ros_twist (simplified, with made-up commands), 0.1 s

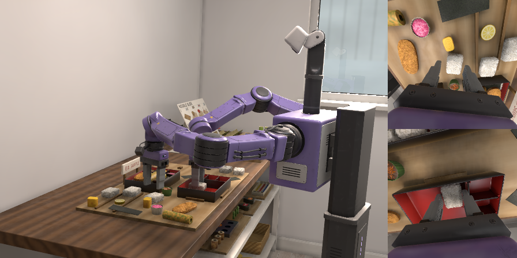R 422 163 47, 0 0 -100, 23 -97 0, 48. L 462 389 83, 0 0 -100, 99 -12 0, 53. Base. Camera -483 1596 542, 54 -83 -17, -83 -55 4

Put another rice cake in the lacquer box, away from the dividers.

right_twist: {linear: {x: -0.003, y: -0.001, z: 0.129}, angular: {x: 0.00, y: 0.00, z: 0.00}}
right_gripper: {position: 0.048}
left_twist: {linear: {x: 0.024, y: -0.043, z: -0.054}, angular: {x: 0.00, y: 0.00, z: 0.33}}
left_gripper: {position: 0.053}
cmd_vel: {linear: {x: 0.000, y: 0.000}, angular: {z: 0.00}}
